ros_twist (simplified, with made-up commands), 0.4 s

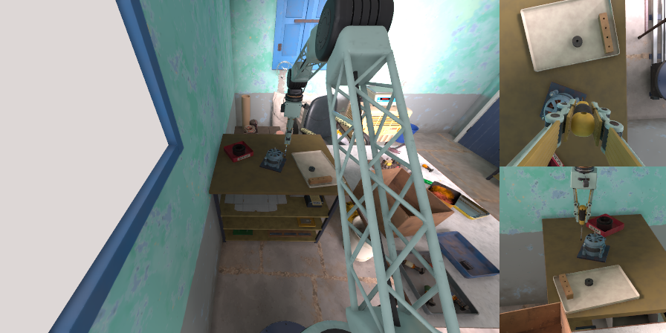R 977 -7 264, -2 -1 -100, -98 18 1, 30. Base. Camera 65 211 837, 75 1 -66, 1 -100 0

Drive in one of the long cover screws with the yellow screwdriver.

twist: {linear: {x: 0.044, y: 0.062, z: -0.045}, angular: {x: 0.00, y: 0.00, z: 0.20}}
gripper: {position: 0.000}
cmd_vel: {linear: {x: 0.000, y: 0.000}, angular: {z: 0.000}}
